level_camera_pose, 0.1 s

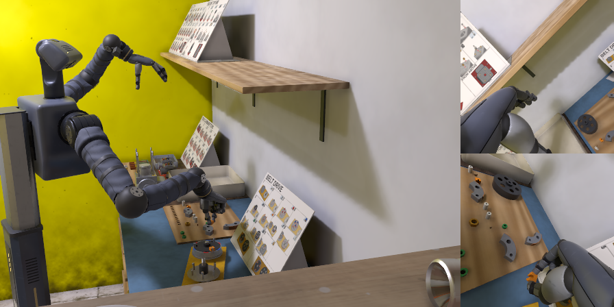R -79 711 1714, 0 100 -1, 58 1 81, 4, tips 15 32 125, 16 58 126, 6 44 65, -10 41 58, -22 41 52. L -332 236 2052, 23 97 10, -96 24 -12, 96, tips 15 12 123, 21 -106 124, 4 -106 125, -13 -107 122, -28 -104 102. Camera 1609, 0 26 97, 100 1 0
R480678679500600499558501581004t500500500i500500500m500500500r500500500l500500500 L417559763523597510404524488096t500500500i500500500m500500500r500500500l500500500

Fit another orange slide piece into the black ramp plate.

R476675668500600501540499592000t501510497i501490497
